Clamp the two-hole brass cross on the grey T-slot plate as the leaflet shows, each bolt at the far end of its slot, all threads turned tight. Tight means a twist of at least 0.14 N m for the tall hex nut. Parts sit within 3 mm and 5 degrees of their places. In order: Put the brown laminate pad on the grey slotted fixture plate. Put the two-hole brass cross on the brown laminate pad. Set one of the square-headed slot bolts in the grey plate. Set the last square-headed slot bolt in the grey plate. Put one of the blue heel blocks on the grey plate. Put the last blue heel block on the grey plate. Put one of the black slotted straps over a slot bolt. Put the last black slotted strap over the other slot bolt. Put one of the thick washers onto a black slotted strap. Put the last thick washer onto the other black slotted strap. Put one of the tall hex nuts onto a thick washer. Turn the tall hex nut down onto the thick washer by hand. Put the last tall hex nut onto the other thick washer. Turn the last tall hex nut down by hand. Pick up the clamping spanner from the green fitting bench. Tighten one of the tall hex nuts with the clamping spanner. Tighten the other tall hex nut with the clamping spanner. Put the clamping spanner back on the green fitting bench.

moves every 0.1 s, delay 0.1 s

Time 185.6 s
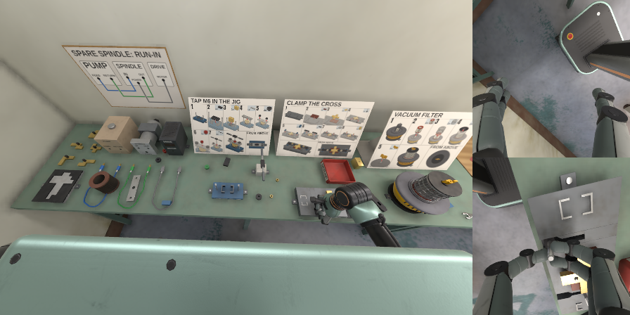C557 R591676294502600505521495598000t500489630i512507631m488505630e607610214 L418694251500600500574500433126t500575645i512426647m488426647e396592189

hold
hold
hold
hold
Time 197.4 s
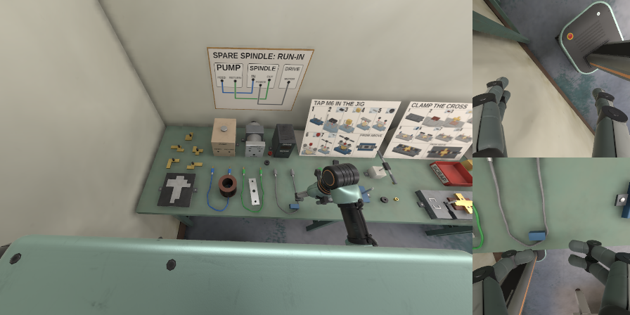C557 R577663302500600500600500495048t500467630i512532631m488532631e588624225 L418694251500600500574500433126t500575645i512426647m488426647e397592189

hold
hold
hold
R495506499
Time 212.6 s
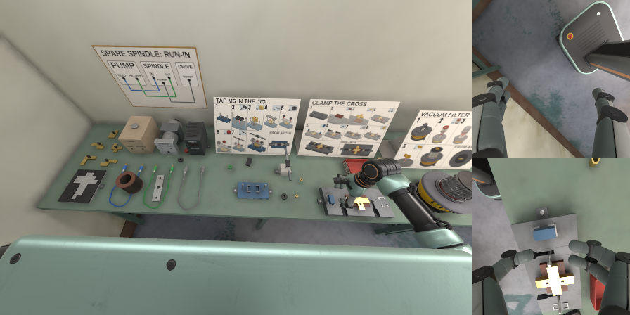C557 R614666309500600500521500598048t500466630i512532631m488532630e622599231 L418694251500600500574500433126t500575645i512426647m488426647e396592189

R531465513500529500500
R531465513500529500500
R530466512500529500500
R530466512500529500500
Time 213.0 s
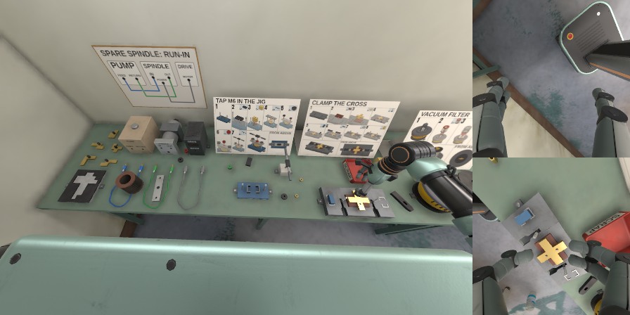C557 R628651315500600500562500579048t500466630i512532631m488532630e631584236 L417694251500600500574500433126t500575645i512426647m488426647e396592188

R529467512500528500500
R528469511500526500500
R524473509500523500500
R518479507500518500500
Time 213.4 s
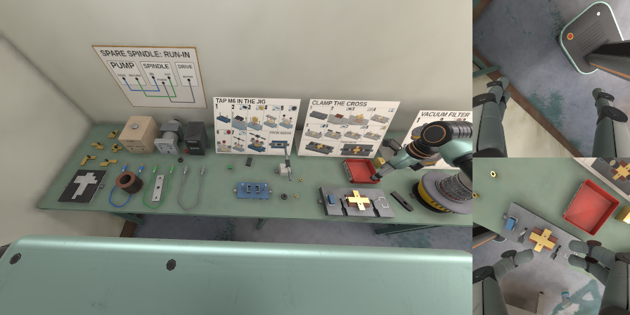C557 R641637320499600500589500545048t500466630i512532631m488532630e634578241 L417694251500600500574500433126t500575645i512426647m488426647e396592188

R512485505500512499500
R507490502500507499500
R502495500500503500500
hold
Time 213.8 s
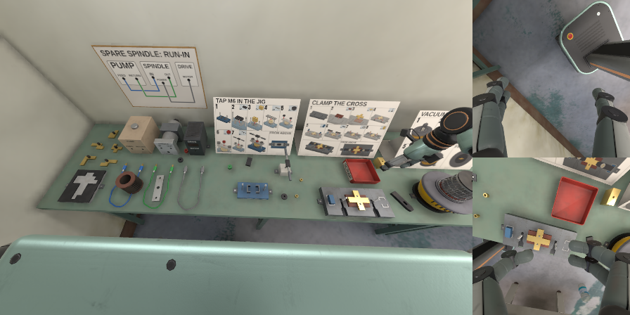C557 R648630323499600500596500526048t500466630i512532631m488532630e634578245 L417694251500600500574500433126t500575645i512426647m488426647e396592188

R499499500
hold
hold
hold
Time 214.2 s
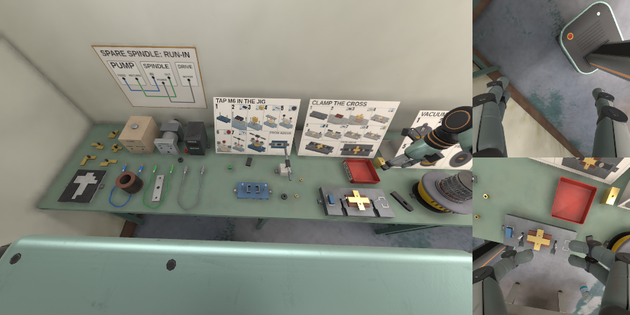C557 R648630323499600500597501526048t500466630i512532631m488532630e633578245 L417694251500600500574500433126t500575645i512426647m488426647e396592188

hold
hold
R499498499
hold
R499499499
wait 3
B500495500
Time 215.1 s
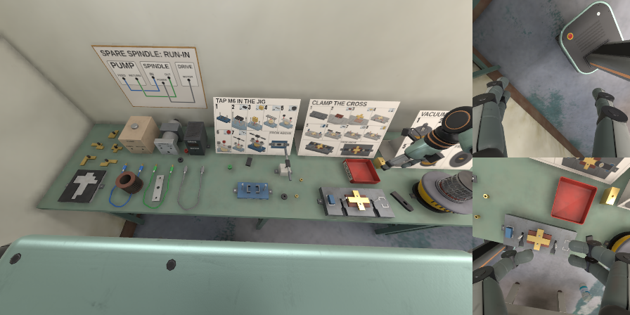C557 R648629323499600500597501526048t500466630i512532631m488532630e634578245 L417694251500600500574500433126t500575645i512426647m488426647e396592188

B500486500
B500476500
B500468500
B500459499
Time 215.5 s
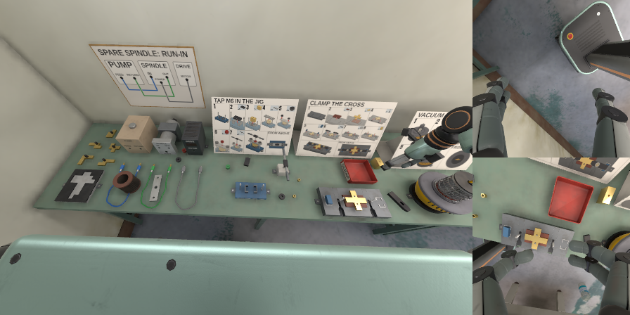C557 R649629323500600500597500526048t500466630i512532631m488532630e636578245 L419694251501600500574499433126t500575645i512426647m488426647e398592188

B500453499
B501447500
B501441500
B500436499
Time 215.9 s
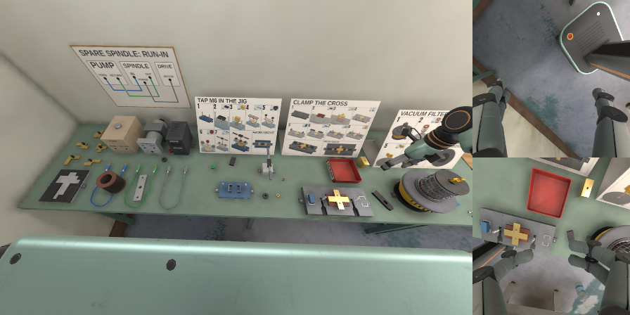C557 R648629323499600500597501526048t500466630i512532631m488532630e634578245 L418694251500600500574500433126t500575645i512426647m488426647e396592189

B500434499
B501432500
B501433500
B500432499
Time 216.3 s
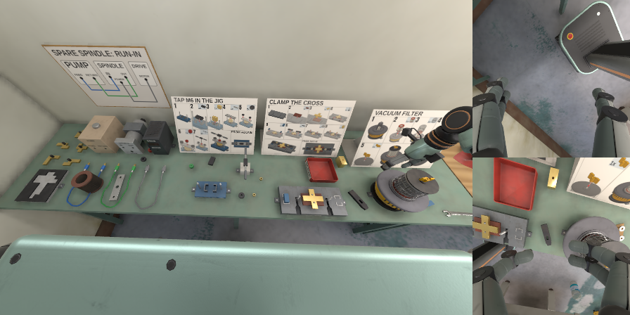C557 R648630323499600500597501526048t500466630i512532631m488532630e633578245 L417694251500600500574500433126t500575645i512426647m488426647e395592189

B500434499
B500438499
B500441500
B500447500
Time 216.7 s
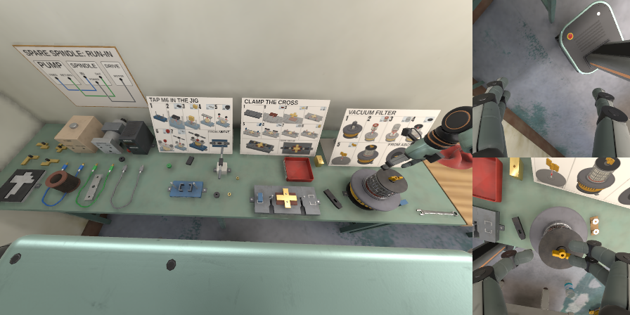C557 R648630323499600500597501526048t500466630i512532631m488532630e633578245 L417694251500600500574500433126t500575645i512426647m488426647e396592188

B501454499
R496497500500500499500 B501462499
R496497500 B500470500
B500477500
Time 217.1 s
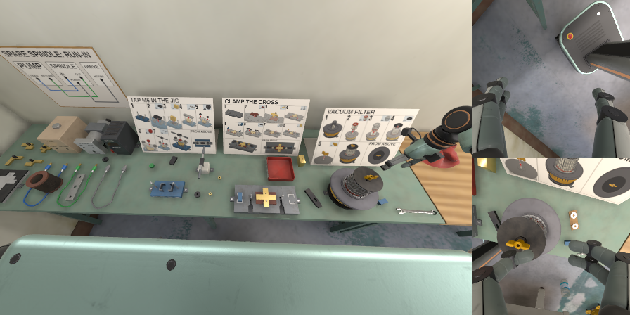C557 R647630323499600500597501526048t500466630i512532631m488532630e632578245 L416694251500600500574500433126t500575645i512426647m488426647e394592189

B500486500
hold
hold
hold
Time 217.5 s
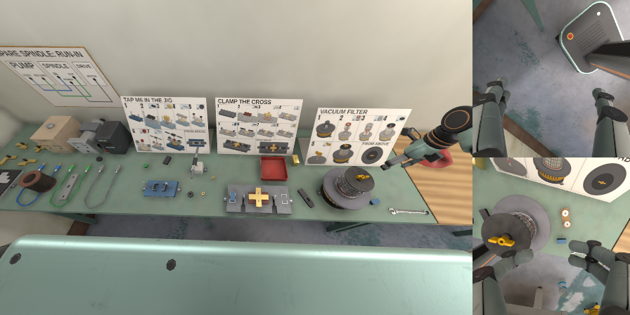C557 R647630323499600500597500526048t500466630i512532631m488532630e632578245 L417694251500600500574500433126t500575645i512426647m488426647e394592189

hold
hold
hold
hold
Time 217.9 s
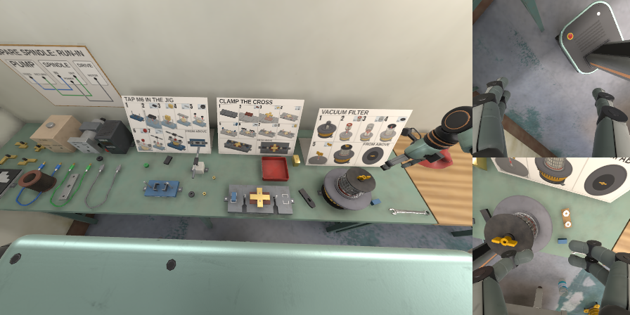C557 R648629323500600500597500526048t500466630i512532631m488532630e634578245 L418694251500600500574500433126t500575645i512426647m488426647e396592188

hold
hold
R499499499
R503505496
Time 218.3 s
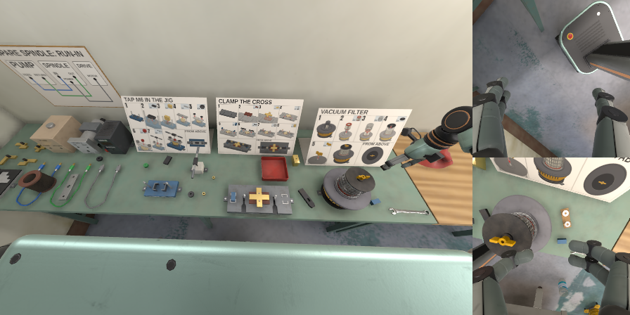C557 R648629323500600500597500526048t500466630i512532631m488532630e633578245 L417694251500600500574500433126t500575645i512426647m488426647e396592188

R508513491
R513522485
R517531481
R519542480
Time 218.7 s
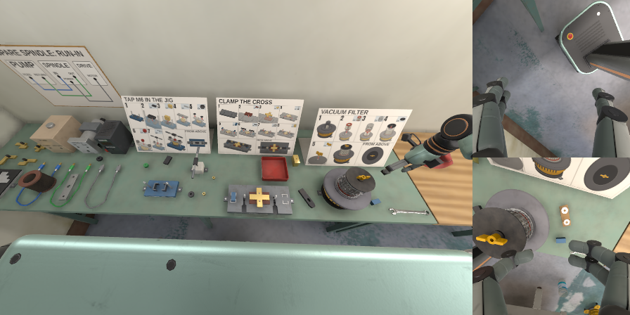C557 R651635319500600500597500526048t500466630i512532631m488532630e635575241 L418694251500600500574500433126t500575645i512426647m488426647e396592188

R518550481
R516555484
R514555486500500499500
R511549488
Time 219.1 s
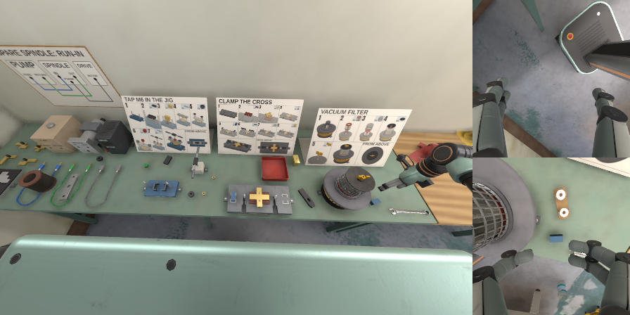C557 R659657311499600500597501526048t500466630i512532631m488532630e632582239 L417694251500600500574500433126t500575645i512426647m488426647e396592189

R509538491
R505527494
R502519495
R501513497
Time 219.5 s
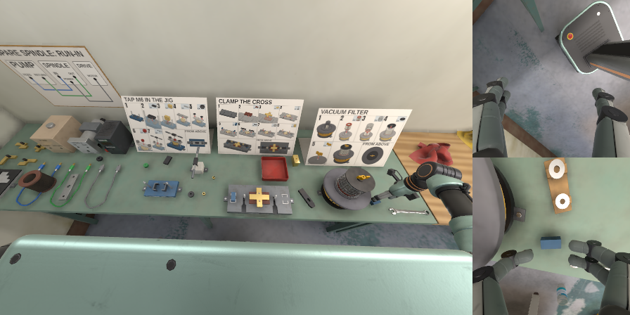C557 R663675307499600500597501526048t500466630i512532631m488532630e626593241 L417694251500600500574500433126t500575645i512426647m488426647e396592188

R500509499
R499504500
hold
hold
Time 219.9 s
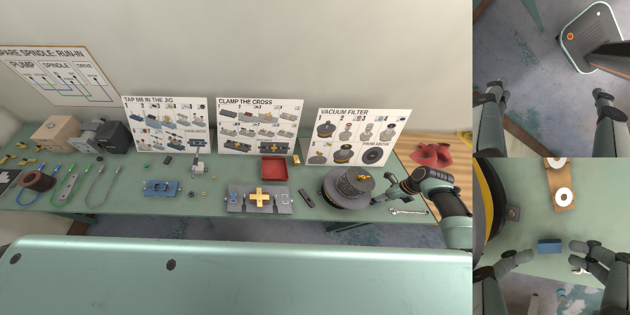C557 R664680307500600500597500526048t500466630i512532631m488532630e624596242 L417694251500600500574500433126t500575645i512426647m488426647e396592188

hold
R500499499500501500500
hold
R499501500
R499503500
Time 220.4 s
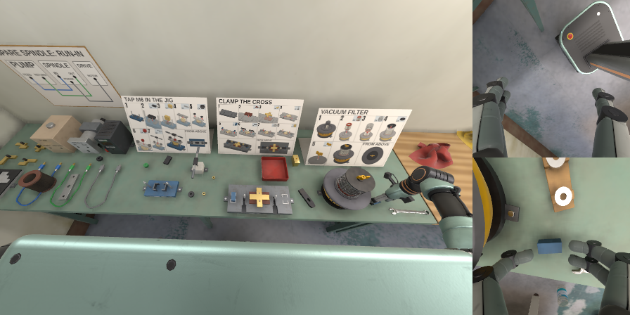C557 R664680306500600500597500525048t500466630i512532631m488532630e624596242 L417694251500600500574500433126t500575645i512426647m488426647e396592189

R499504500
R499504500
R499504499
R500503499
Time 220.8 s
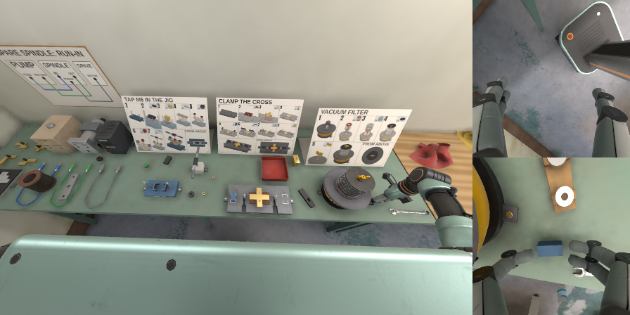C557 R664682306500600500597500525048t500466630i512532631m488532630e623597243 L417694251500600500574500433126t500575645i512426647m488426647e396592188

R500503500
R499504500
R499504499
R499504499
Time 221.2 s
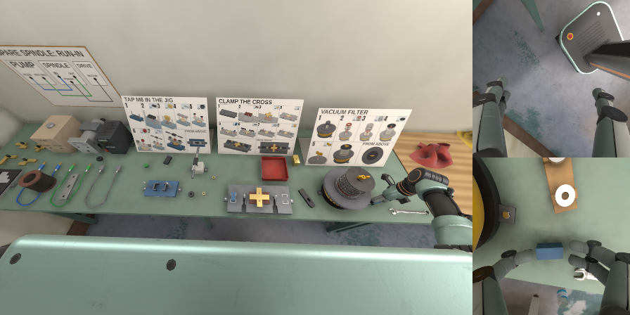C557 R664684307500600500597500525048t500466630i512532631m488532630e622598244 L417694251500600500574500433126t500575645i512426647m488426647e396592189

R499503500
R500502500
hold
hold
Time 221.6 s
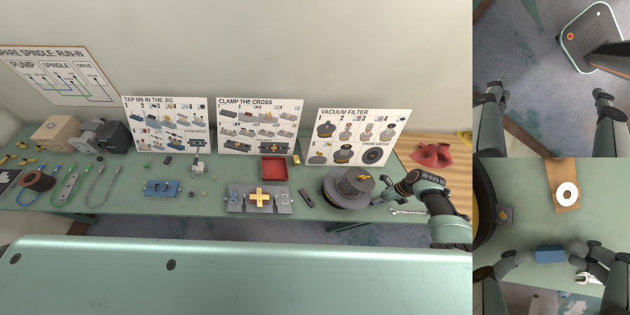C557 R664685306500600500597500525048t500466630i512532631m488532630e621599245 L417694251500600500574500433126t500575645i512426647m488426647e396592188

hold
Rt500505500i500495500m500495500
hold
Ri500495500m500495500
Rt500501500i500495500m500495500
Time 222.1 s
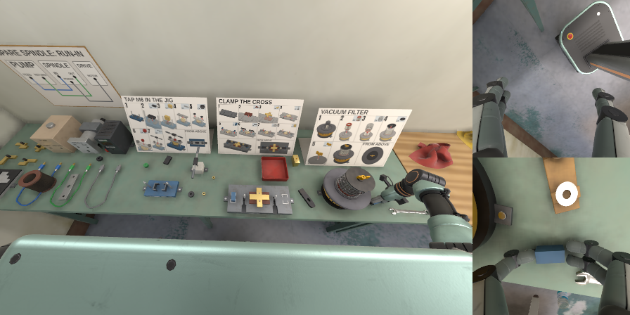C557 R664686306500600500597500525041t500470630i512528631m488528630e621599245 L417694251500600500574500433126t500575645i512426647m488426647e396592188

Ri500495500m500495500
Ri500495500m500501500
Ri500495500m500501500
Rt500503499i500499499m500498499
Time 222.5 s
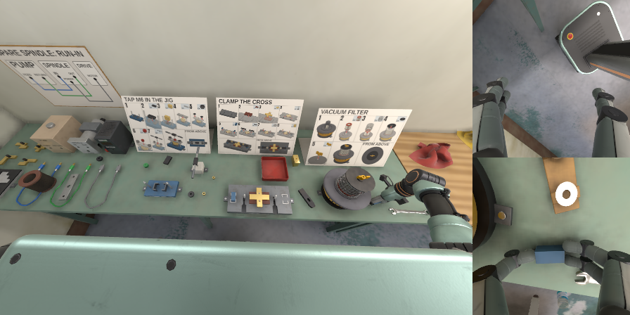C557 R664686307500600500597500525037t500470630i512523631m488526631e621599245 L417694251500600500574500433126t500575645i512426647m488426647e396592188

Rt500506498i500498498m500495498
Rt500508497i500496498m500492498
hold
R499499499t500504499i500498500m500494499
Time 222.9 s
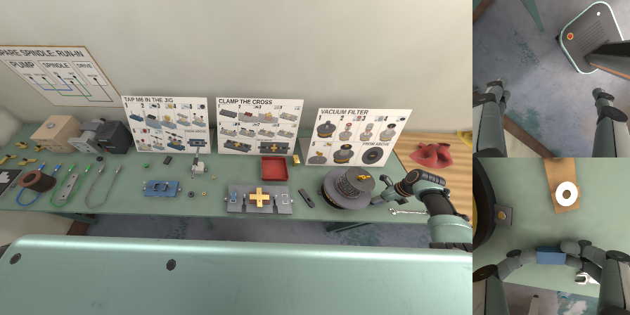C557 R664686306500600500597500525032t500473629i512520629m488525630e621599245 L417694251500600500574500433126t500575645i512426647m488426647e396592188

Rt500502500i500501501m500495499
hold
Ri500501500
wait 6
Rt500501499m500497499
Rt500501500m500499500
Rt500499500i500502500m500502500
Rt500497500i500503500m500503500
Rt500495500i500505500m500504500
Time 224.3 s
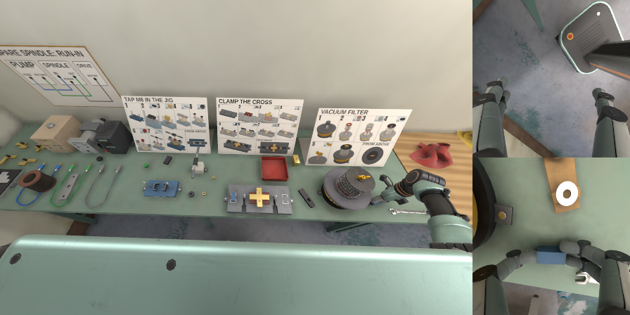C557 R664686306500600500597500525034t500472630i512520629m488526631e621599245 L417694251500600500574500433126t500575645i512426647m488426647e396592188

Rt500493501i500510501m500507502
Rt500496500i500509501m500504500
Rt500499500i500507501
hold
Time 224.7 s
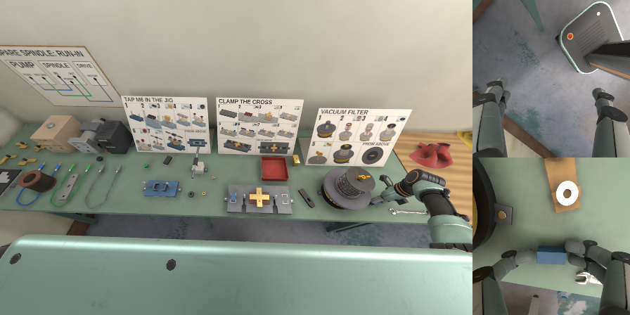C557 R664686306500600500597500525047t500466630i512528630m488532632e621599245 L417694251500600500574500433126t500575645i512426647m488426647e396592188

hold
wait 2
R500496500
R500491500
R499487499
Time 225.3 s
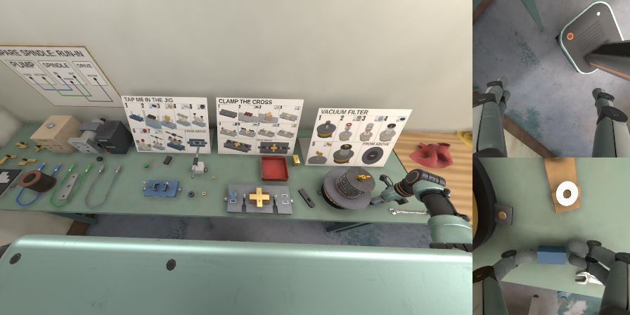C557 R664685306500600500597500525048t500467630i512532631m488532631e621599245 L417694251500600500574500433126t500575645i512426647m488426647e396592188

R499485499
R499485499
R499487500
R499491500
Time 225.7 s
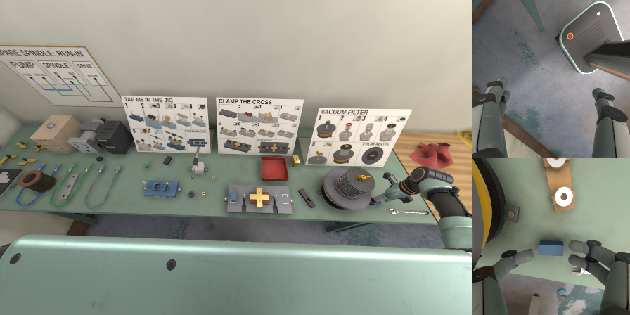C557 R664679306500600500597500525048t500467630i512532631m488532631e624596242 L417694251500600500574500433126t500575645i512426647m488426647e396592189

hold
hold
hold
R500502498500504500500
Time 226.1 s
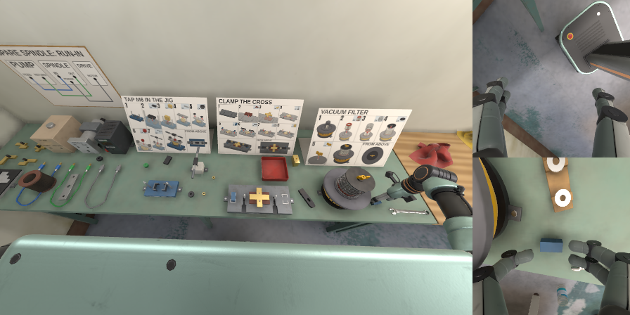C557 R664677307500600500597500525048t500467630i512532631m488532631e625595241 L417694251500600500574500433126t500575645i512426647m488426647e396592188

R501504496500507500500
R502505496500507500500
R502504497500506500500
hold
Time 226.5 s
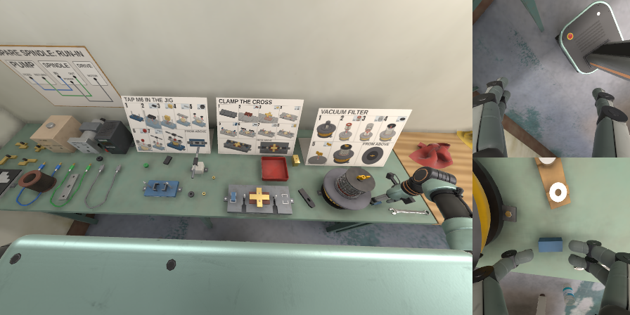C557 R664680305500600500599500516048t500467630i512532631m488532631e625595242 L417694251500600500574500433126t500575645i512426647m488426647e396592189

hold
hold
R499499500500501499500
R499499501500502499500
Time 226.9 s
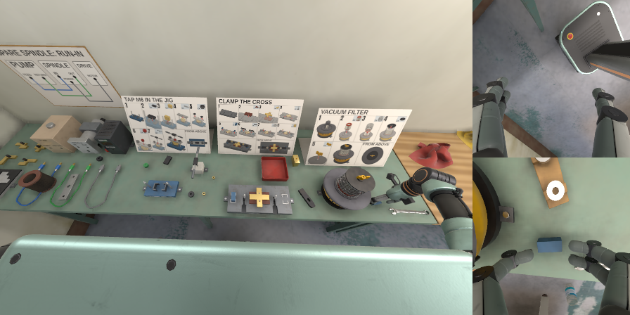C557 R665680305500600500599500514048t500467630i512532631m488532631e624595242 L417694251500600500574500433126t500575645i512426647m488426647e396592188

R499499501
hold
R499501500
R499503500
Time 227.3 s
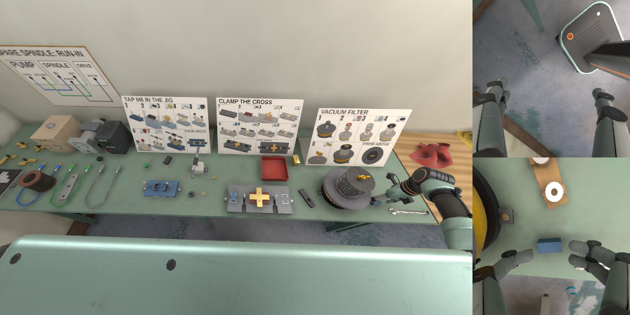C557 R665680306501600500599499513048t500467630i512532631m488532631e624596242 L417694251500600500574500433126t500575645i512426647m488426647e396592188

R499503500
R500504500
R500505499
R499504499
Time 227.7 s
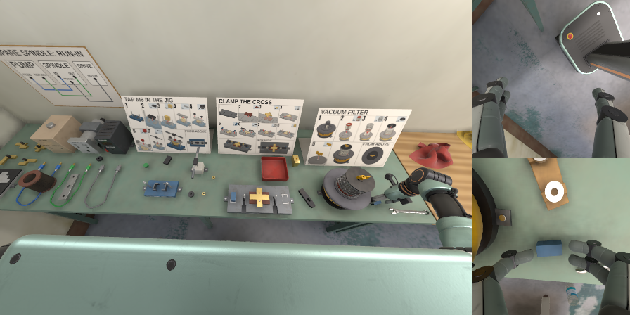C557 R665682306500600500599500513048t500467630i512532631m488532631e623597243 L417694251500600500574500433126t500575645i512426647m488426647e396592189

R499504500
R499504500
R499504499
R500503499
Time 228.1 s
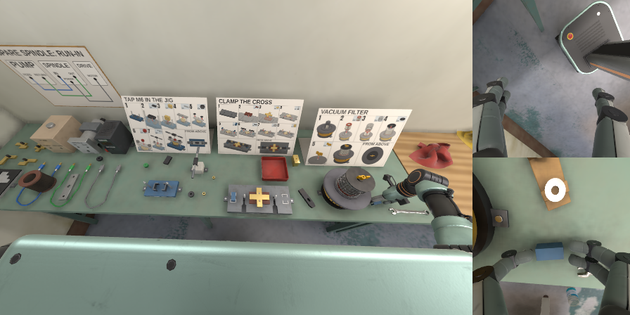C557 R665684306500600500599500513048t500467630i512532631m488532631e622598244 L417694251500600500574500433126t500575645i512426647m488426647e396592188

R500502500
hold
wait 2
Rt500505500i500495500m500495500
hold
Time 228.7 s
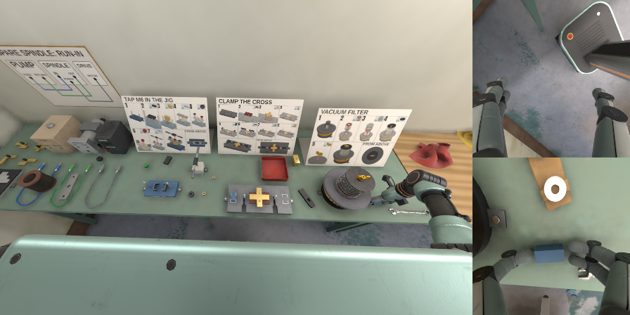C557 R665686306501600500599499513048t500467630i512532631m488532631e621599245 L417694251500600500574500433126t500575645i512426647m488426647e396592188

Ri500495500
Rt500501500i500495500m500495500
Ri500495500m500495500
Ri500499500m500494500
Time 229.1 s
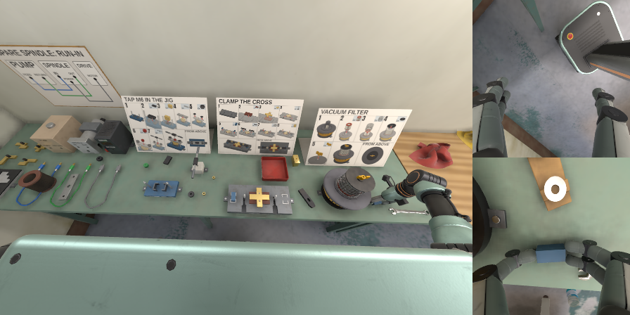C557 R665685306501600500599499513039t500471630i512526631m488527631e622599245 L417694251500600500574500433126t500575645i512426647m488426647e396592188

Rt500503499i500499499m500499499
R499499499t500507497i500497498m500498498
Rt500509496i500495498m500495497
hold
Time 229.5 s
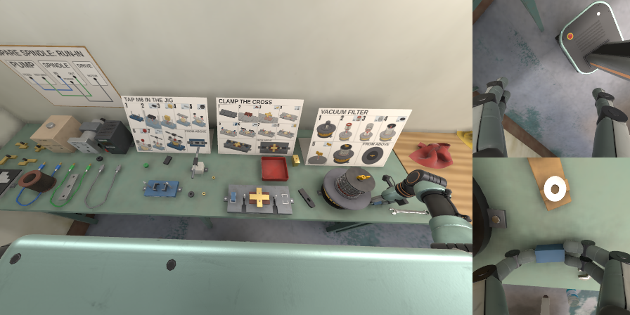C557 R665686306501600500599499513036t500471630i512525630m488525631e622599245 L417694251500600500574500433126t500575645i512426647m488426647e396592188

Rt500508497i500493498m500493497
Rt500508498
hold
Rm500493498
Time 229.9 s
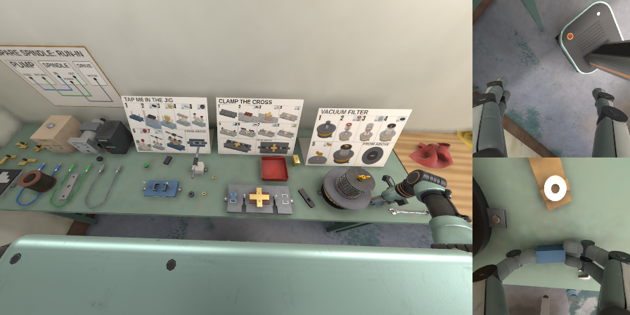C557 R665686306501600500599499513035t500473629i512524630m488525630e621599245 L417694251500600500574500433126t500575645i512426647m488426647e396592188

hold
R499495500
R499490500
R499483500
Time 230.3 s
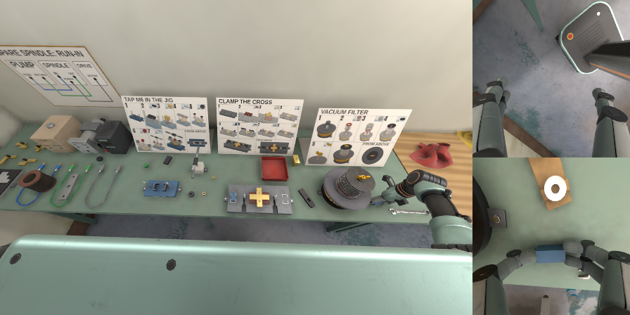C557 R665685306501600500599499513035t500473629i512524630m488525631e622599244 L417694251500600500574500433126t500575645i512426647m488426647e396592188

R498476501500499500500
R494467503500497500500
R490458507500495500500
R486450510500493500500
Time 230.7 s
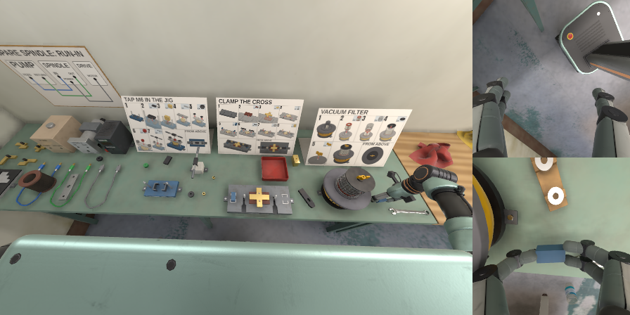C557 R664675307501600500599499515035t500473629i512524630m488525631e626593240 L417694251500600500574500433126t500575645i512426647m488426647e396592188

R483444512500491501500
R480441515500489501500
R477441518500487501500
R470450519500484501500
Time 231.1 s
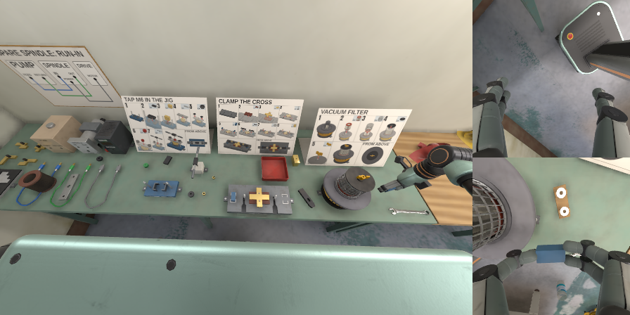C557 R657652312501600500596499528035t500473629i512524630m488525631e634578237 L417694251500600500574500433126t500575645i512426647m488426647e396592189

R459460520500480500500
R451470512500476500500
R446480500500473501500
R444486490500472501500
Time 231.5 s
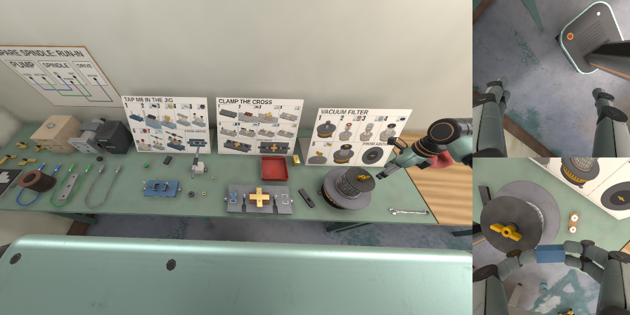C557 R640634320501600501583499555035t500473629i512524630m488525631e635574240 L417694251500600500574500433126t500575645i512426647m488426647e396592188

R442489486500472500500
R444499485499473500500
R445515485499474501500
R450529487500477501500
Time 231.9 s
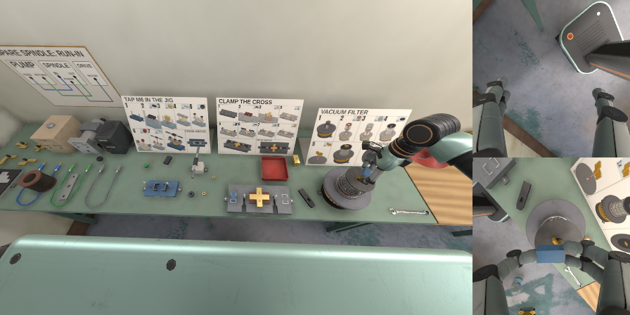C557 R616631315501600501553499585035t500473629i512524630m488525631e636573239 L418694251500600500574500433126t500575645i512426647m488426647e396592189

R457539489500481501500
R464544491500484501500
R466547491500485500500
R468548491500486500500
